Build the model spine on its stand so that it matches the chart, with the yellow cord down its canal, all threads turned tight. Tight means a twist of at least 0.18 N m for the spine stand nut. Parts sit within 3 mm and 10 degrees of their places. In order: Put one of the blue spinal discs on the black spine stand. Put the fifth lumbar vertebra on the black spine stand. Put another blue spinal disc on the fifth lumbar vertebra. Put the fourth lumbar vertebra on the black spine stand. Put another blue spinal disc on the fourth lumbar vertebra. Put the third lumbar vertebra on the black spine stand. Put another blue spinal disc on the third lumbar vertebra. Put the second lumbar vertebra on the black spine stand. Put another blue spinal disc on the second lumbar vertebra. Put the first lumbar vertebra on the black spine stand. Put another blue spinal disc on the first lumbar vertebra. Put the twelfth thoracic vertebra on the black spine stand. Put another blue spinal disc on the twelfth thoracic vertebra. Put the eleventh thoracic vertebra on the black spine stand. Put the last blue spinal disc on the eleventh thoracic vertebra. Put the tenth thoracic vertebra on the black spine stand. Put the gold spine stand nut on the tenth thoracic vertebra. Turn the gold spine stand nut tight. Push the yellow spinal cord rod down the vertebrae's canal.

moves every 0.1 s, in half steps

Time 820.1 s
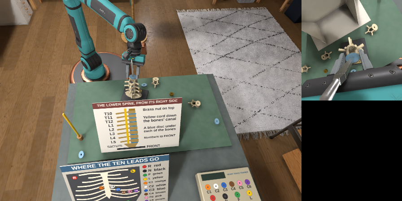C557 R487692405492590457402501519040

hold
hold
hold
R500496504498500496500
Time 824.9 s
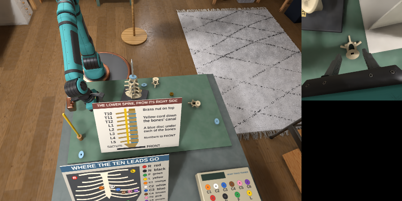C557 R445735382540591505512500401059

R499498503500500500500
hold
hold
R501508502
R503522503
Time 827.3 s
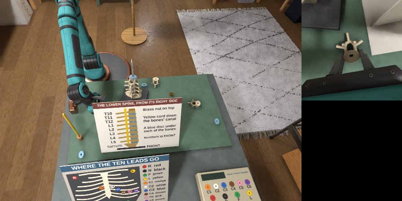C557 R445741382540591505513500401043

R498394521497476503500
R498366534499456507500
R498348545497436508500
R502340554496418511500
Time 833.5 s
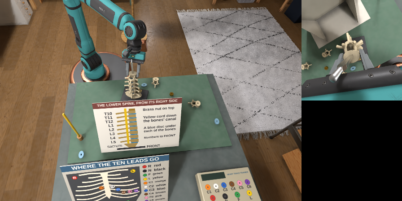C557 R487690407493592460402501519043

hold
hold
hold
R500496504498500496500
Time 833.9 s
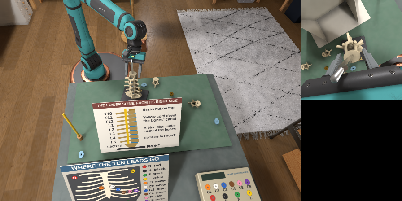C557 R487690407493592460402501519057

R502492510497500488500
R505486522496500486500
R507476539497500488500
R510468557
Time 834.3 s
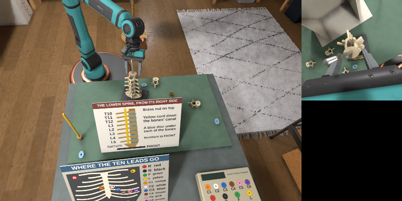C557 R488688411499591459402507519057

R510460570
R509458573
R506464561
R491464544502508499500
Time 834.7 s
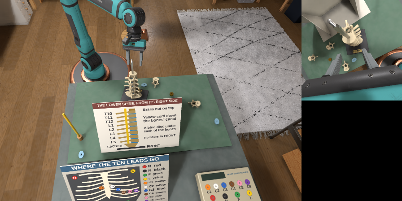C557 R489682421500591459402508519057

R470460522504520500500
R437450502508538499500
R401440481510556498500
R372438464511572495500
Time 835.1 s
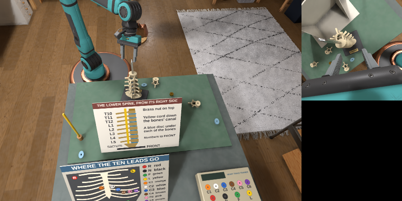C557 R479674421492593464408508540057

R354442449511582495500
R348450439509590496500
R348458430509592496500
R350468425507594497500
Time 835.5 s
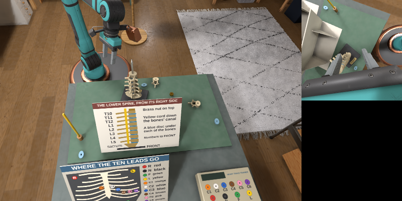C557 R455666411481595476438507578057

R351476418505596496500
R352486415503600497500
R356494409503602497500
R361502405503604497500
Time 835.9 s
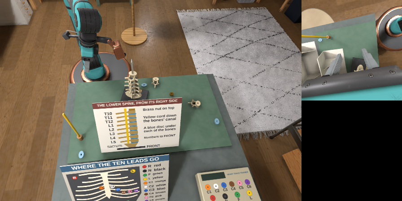C557 R432664396475597492490505599057

R367512400502606499500
R374520397502608499500
R384528394501610502500
R394534392501610502500
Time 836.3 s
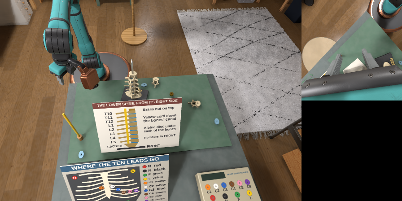C557 R412668379477597509548504587057

R406540393501610502500
R419546394503610501500
R433554394503612501500
R448560394505610502500
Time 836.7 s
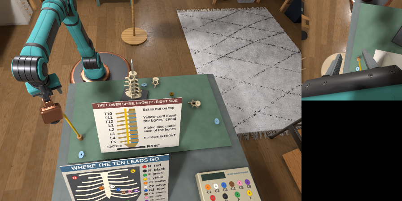C557 R401674364485597521587502549057

R460566397505610502500
R476570399507610501500
R491576403506610499500
R509582404507610497500
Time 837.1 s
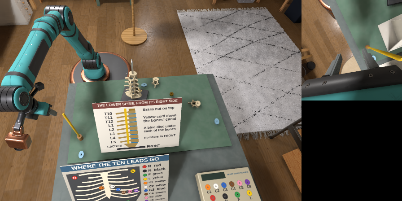C557 R396687344504595530598502481057

R523588406508610494500
R542594409507610492500
R559602412508610490500
R575608418507606490500
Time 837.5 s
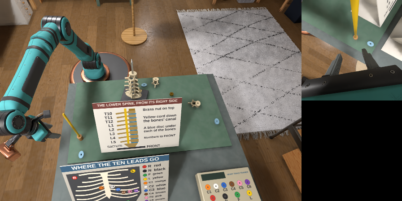C557 R403703329525593525569501427057

R588614427506600489500
R591616439504588489500
R586612452501574488500
R571600468500556491500
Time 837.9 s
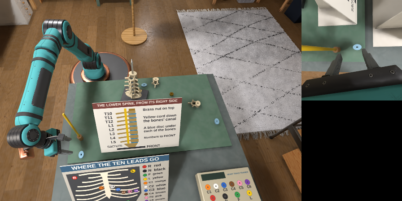C557 R417722319540591512526501404057

R553586481499536494500
R533568491498522496500
R516550497
R507530501
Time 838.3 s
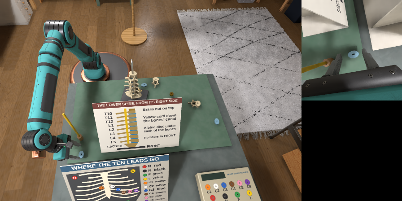C557 R423734317543590507513501401057

hold
hold
R499498503
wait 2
R502510504
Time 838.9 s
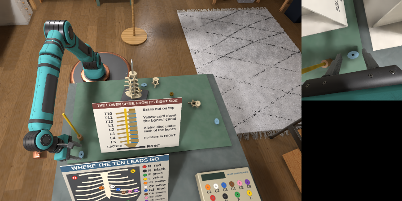C557 R423735317543590506513500401057

R504524505
R504540505
R502548504
R499540503
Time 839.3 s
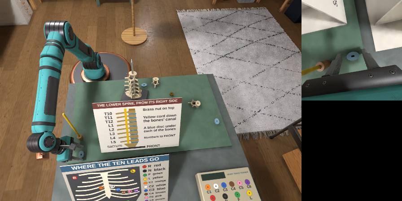C557 R423742317543590506513500401057

R499530503
hold
hold
hold
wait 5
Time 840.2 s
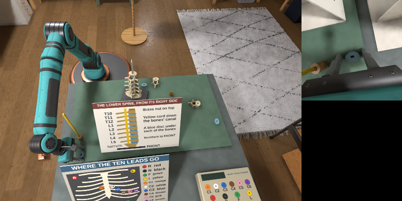C557 R423745317543590506513500401057

R501496502500498500479
hold
hold
hold
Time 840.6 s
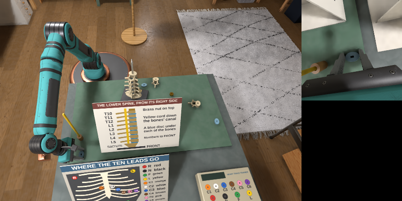C557 R423745317543590507514500401040

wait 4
R499490503
R499480503
R493458503498498501500
R485432505499494503500
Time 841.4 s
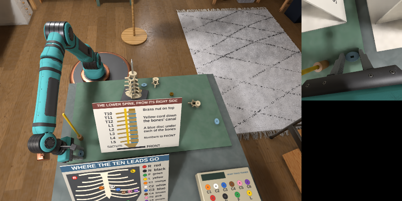C557 R423742317543590507515500401040

R466404511497486503500
R445382520499474507500
R427368533497460508500
R417362544498444510500
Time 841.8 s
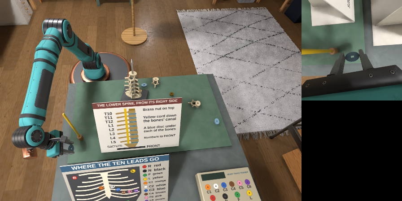C557 R414723320538592511529499404040

R416362558496430511500
R419362569494416511500
R431368581494406511500
R448374589493398510500
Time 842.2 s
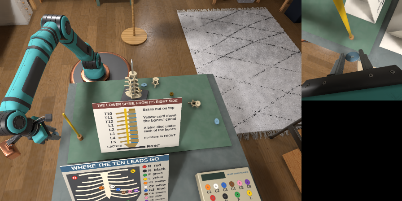C557 R402702331525594523569499428040

R468386595494394507500
R485396597494392505500
R502406598495392504500
R517414596496392502500
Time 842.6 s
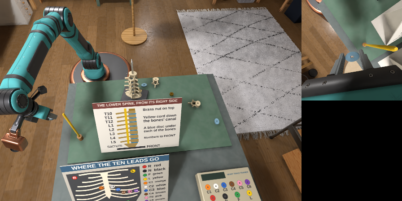C557 R399685346506596528598500480040

R532420595498392501500
R544428592498392501500
R555434592500392500500
R564438589500392500500
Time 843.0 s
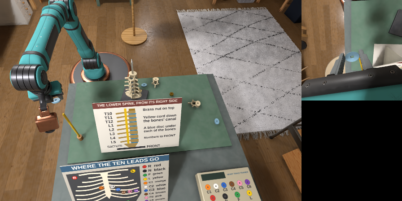C557 R406674361488596525591501540040

R573444588502392499500
R581446586502392499500
R588450583503394501500
R596454582502394504500
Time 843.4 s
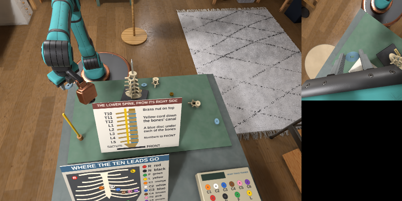C557 R419666374475596515551500586040

R603458578502394504500
R611462575502392504500
R616464573500392504500
R622468570501394506500
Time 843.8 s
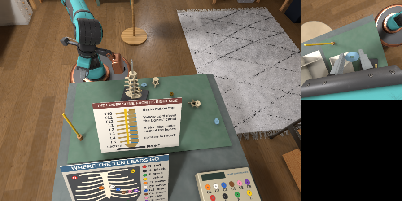C557 R437660386468595497493500600040

R625470569499394507500
R631474566497394508500
R635476562496394506500
R638480558494394505500
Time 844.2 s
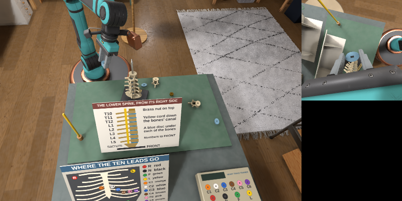C557 R458656396471593477437500578040

R636484553494400505500
R627490548493408503500
R610496540493420503500
R592498533494434501500
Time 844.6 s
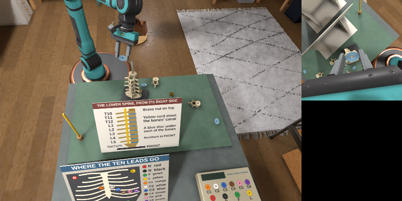C557 R478655404484591461407500537040

R570502523496450500500
R548506514497468499500
R528508509497482499500
R513506505
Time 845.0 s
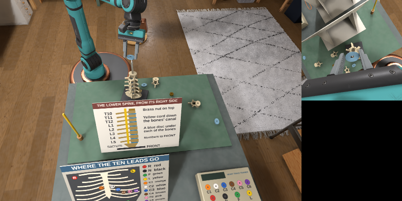C557 R486656406492590457402500519040

hold
hold
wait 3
R501498502504498500500
R501502502508498499500
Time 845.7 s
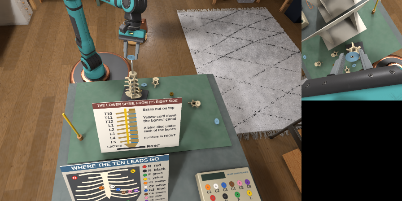C557 R487656406492590457402500518040

R503506501508498499500
R501510502
R499512503502500499500
R499516503
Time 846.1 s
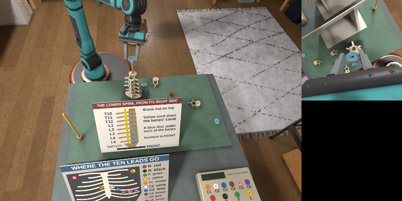C557 R487658406493592461402500518040

R499520503
R501528502
R499534503496500502500
R499540503494500501500
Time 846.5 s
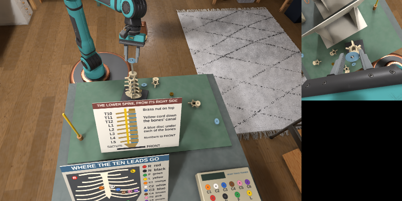C557 R487662406493592461402500518040

R499548503492500501500
R500558504
R500570504
R500576504
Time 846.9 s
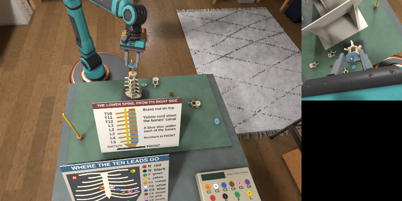C557 R487671406492590458402500518040

R500572504
R499558503
R499540503
R499524503
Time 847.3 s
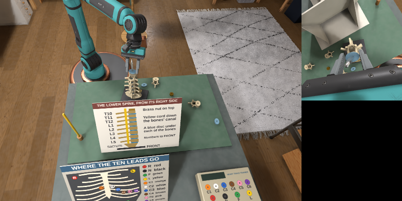C557 R487682406492590458402500518040

hold
hold
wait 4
R500500504
hold
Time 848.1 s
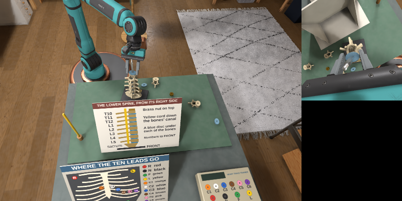C557 R487684406493590458402500518040

hold
hold
R499498503500500500517
hold
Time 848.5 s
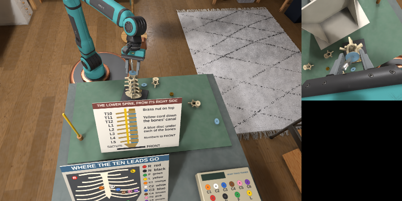C557 R487684406493590458402500518054

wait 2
R500496504
R503492512
R504486523
R507478539
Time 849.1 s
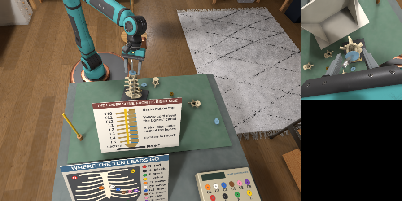C557 R487683407492590458402500518057

R510472551
R513474553
R516486550
R525518546500498500500
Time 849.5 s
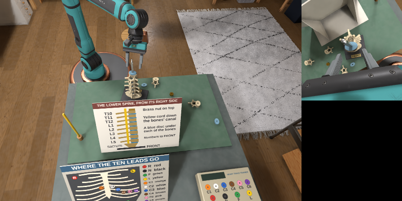C557 R489680415492590457402500518057

R538550546500496500500
R557588553502494499500
R569612561502492499500
R577628568502490499500
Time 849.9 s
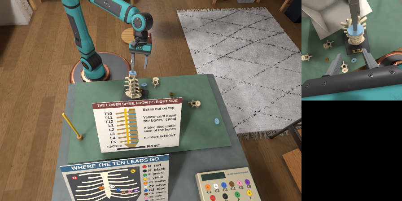C557 R497691422493590458401500515057

R579632572502490499500
R581632573504490498500
R581630573504492500500
R577622568504492498500
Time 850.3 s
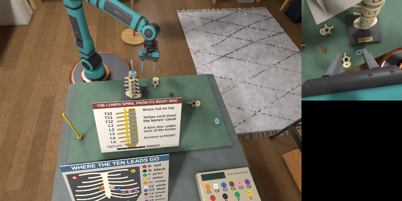C557 R510713434495591458401500510057

R567610562504492498500
R553594549504492498500
R540578535
R525556522502496499500
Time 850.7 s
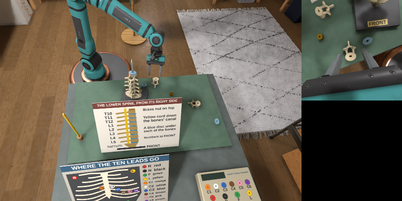C557 R519730442497591459400500506057

R515538513
R505520506
hold
hold
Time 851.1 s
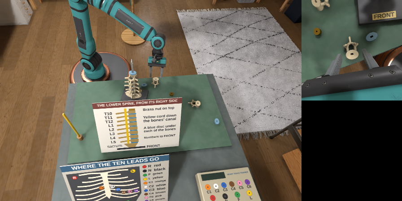C557 R521735443498591460400500506057

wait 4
R500498500
hold
hold
R500510500500504500500
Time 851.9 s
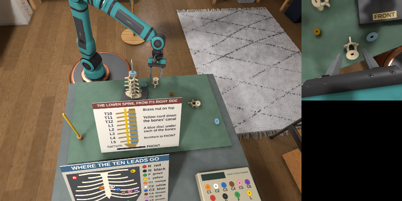C557 R521735443498592460400500506057

R500524500500506500500
R500540500500508500500
R500546500
R498540501
